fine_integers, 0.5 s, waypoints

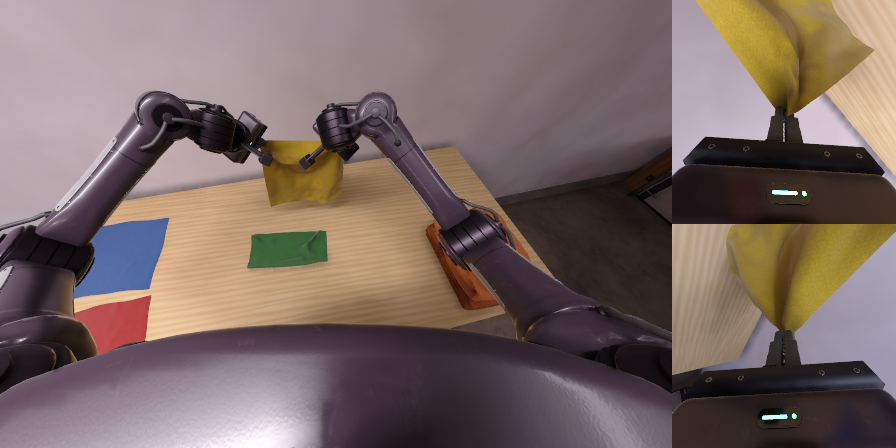R 649 3 1178, 71 1 -71, 49 71 50, 2. L 646 212 1180, 71 -10 -70, -50 63 -60, 2. Base. Head 0 58. Camera 127 4 1593, 52 0 -85, 0 -100 0
64912,321,117758,9016,22110,3816,180,64642,21173,117952,-9854,22012,-5465,222,0,0,0,-4,10137

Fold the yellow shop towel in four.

64904,87,117738,9107,22070,3771,0,64628,21341,117938,-9882,21994,-5351,455,-8456,10997,1259,0,10136
